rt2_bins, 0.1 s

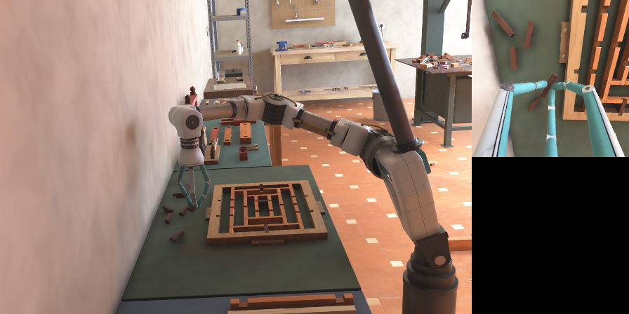R 742 -141 81, 1 0 -100, -88 48 -1, 6, tips 0 -13 199, 5 5 197, -4 6 197. Base. Camera 548 1380 710, 3 -96 -29, -100 -1 -6

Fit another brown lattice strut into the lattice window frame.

0 116 125 128 128 128 114 231 128 128 128 128 128 128 127 128 128 128 128 128
